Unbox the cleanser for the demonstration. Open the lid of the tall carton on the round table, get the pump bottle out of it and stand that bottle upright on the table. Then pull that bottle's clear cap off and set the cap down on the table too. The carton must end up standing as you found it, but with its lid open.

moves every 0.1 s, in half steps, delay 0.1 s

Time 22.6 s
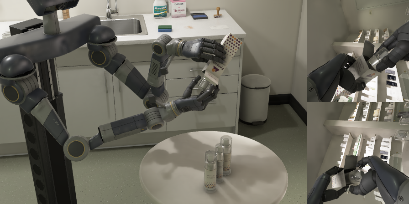C527 R542663609560440552565500424064t515507624i524586626m506587625r490540565l478539560e423715587 L554647618592537489488556582050t514488624i521424625m504423625r487422622l473418609e496712675

hold
Rt500505500i500496500m500495500
hold
Ri500496500m500495500 Lt502485498i500506499m500503499r500501500
Rt500504500i500495500m500495500
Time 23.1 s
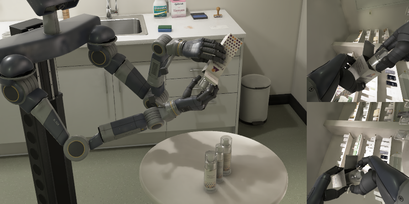C527 R542663609560440552565500424057t515511624i524584626m506583625r490540566l478539560e423715587 L554647618592537489488556582050t515488625i521424625m505423626r486422621l473418609e496712674

Rt500504500m500495500
Rt500504500i500495500m500495500
Rt500504500i500495500m500495500
Rt500504500i500494500m500495500
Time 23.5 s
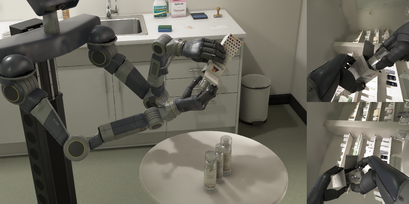C527 R542663609560440552565500424047t515515624i524578626m506577625r490540566l478539560e423715587 L554647618592537489488555582050t515488624i521424625m505423625r486422621l473418609e496712675

Rt500504500i500494500m500499500
Rt500504500i500494500
R497496502t500504500i500499500
Rt500504500
